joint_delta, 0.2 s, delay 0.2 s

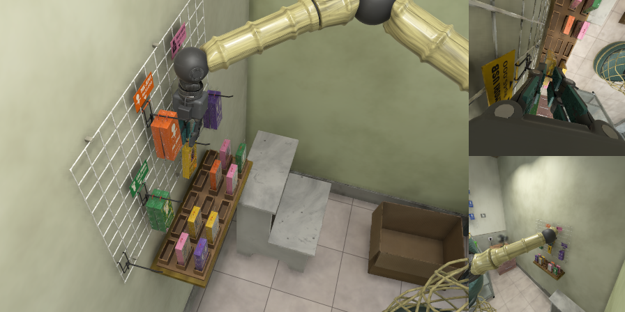R joints 111 38 58 72 116 71 -51, 934 -305 375, 8 12 -99, -97 23 -5, 14. Torso joints 781. Base. Camera 740 496 1301, 5 -62 -78, -100 -8 0

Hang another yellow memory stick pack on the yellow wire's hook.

R531523496560493503535500
